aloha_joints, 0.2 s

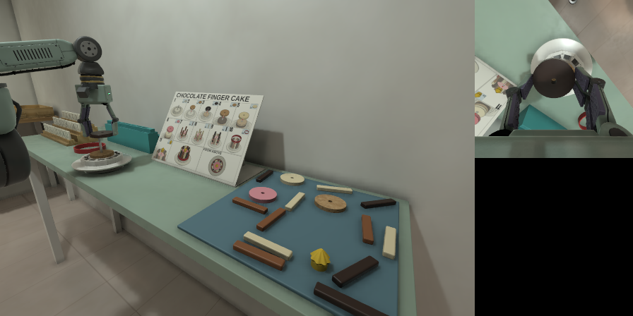R joints -87 107 71 109 67 101 123, 602 203 142, 0 0 -100, -49 87 0, 72. Torso joints 618. Base. Camera 82 -474 295, 89 33 -32, 35 -94 2
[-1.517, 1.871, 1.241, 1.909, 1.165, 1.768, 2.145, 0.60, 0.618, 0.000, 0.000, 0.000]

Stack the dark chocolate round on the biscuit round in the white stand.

[-1.524, 1.863, 1.264, 1.849, 1.203, 1.771, 2.213, 0.59, 0.619, 0.000, 0.000, 0.000]
